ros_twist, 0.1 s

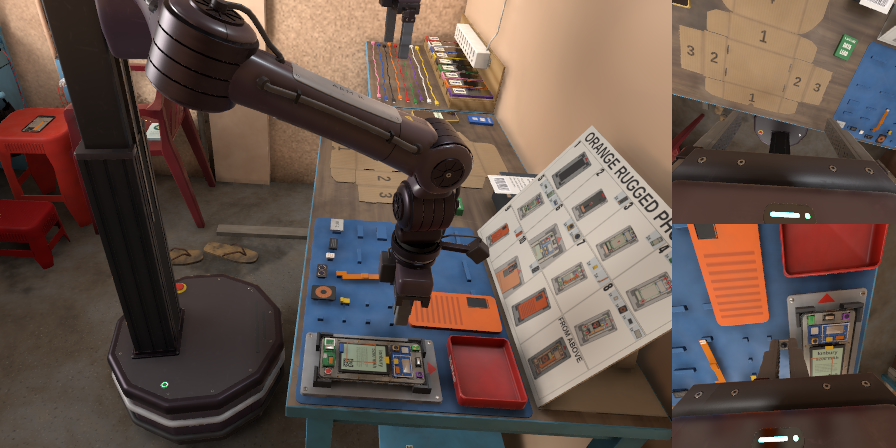R 413 -522 57, 0 0 -100, -19 -98 0, 11. L 511 17 314, 0 0 -100, 0 -100 0, 110. Base. Camera 199 -1003 607, 16 78 -60, 99 -16 6

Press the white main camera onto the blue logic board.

right_twist: {linear: {x: -0.008, y: -0.140, z: -0.016}, angular: {x: 0.00, y: 0.00, z: 0.00}}
right_gripper: {position: 0.007}
left_twist: {linear: {x: 0.000, y: 0.000, z: 0.000}, angular: {x: 0.00, y: 0.00, z: 0.00}}
left_gripper: {position: 0.110}
cmd_vel: {linear: {x: 0.000, y: 0.000}, angular: {z: 0.00}}
